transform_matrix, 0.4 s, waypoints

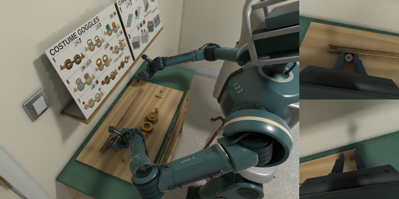R 671 -314 62, 71 -4 -70, -5 -100 0, 31. L 589 174 29, 69 -7 -72, -10 -99 0, 28. Base. Camera 196 625 911, 27 -65 -71, -92 -39 0
right matrix: 0.698 -0.054 0.714 0.671 -0.037 -0.999 -0.040 -0.314 0.715 0.002 -0.699 0.062; gripper: 0.031
left matrix: 0.715 -0.101 0.692 0.589 -0.070 -0.995 -0.073 0.174 0.695 0.004 -0.719 0.029; gripper: 0.028
base: 0.000 0.000 0.000

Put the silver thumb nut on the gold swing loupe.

right matrix: 0.699 -0.055 0.713 0.671 -0.037 -0.998 -0.040 -0.314 0.714 0.002 -0.700 0.063
left matrix: 0.715 -0.101 0.691 0.589 -0.071 -0.995 -0.072 0.174 0.695 0.002 -0.719 0.029; gripper: 0.019
